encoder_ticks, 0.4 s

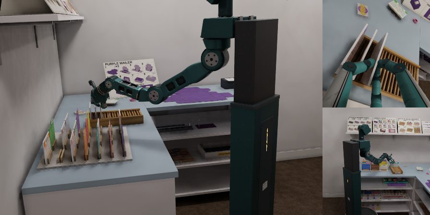R joints -16 52 55 -7 -49 128, 787 101 122, 58 -46 -68, -63 -78 0, 0, tips 0 -11 152, 6 3 151, -6 4 150. Torso joints 579. Base. Camera -753 1302 603, 64 -72 -26, -75 -66 -4
1865,2642,2677,1970,1492,3507,0,0,-11,152,6,3,151,-6,4,150,579,0,0,2048

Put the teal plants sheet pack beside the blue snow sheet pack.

1865,2639,2681,1970,1491,3507,0,0,-13,152,7,3,151,-7,4,150,579,0,0,2048
